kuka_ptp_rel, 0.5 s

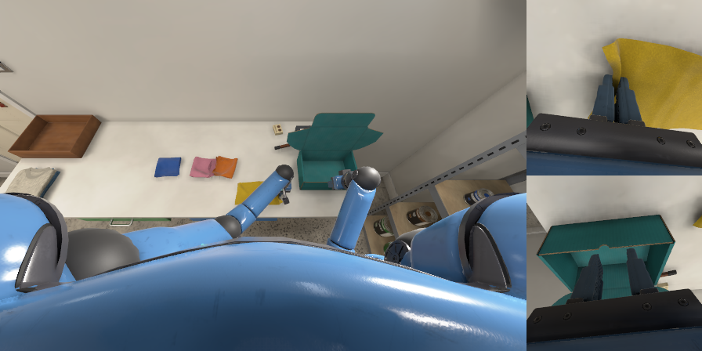R joints 21 -10 130 8 -100 -24, 406 -312 180, 35 1 -94, -8 100 -3, 35. L joints -41 18 68 -2 -87 41, 428 -79 13, 1 4 -100, 1 100 4, 9. Torso joints 786. Base. Head 0 63. Camera 93 0 872, 46 0 -89, 0 -100 0

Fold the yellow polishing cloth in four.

R: GRIP(35.4)
L: PTP_REL {A1 0.55, A2 -0.30, A3 0.48, A4 0.30, A5 -0.46, A6 -0.61}
L: GRIP(5.6)
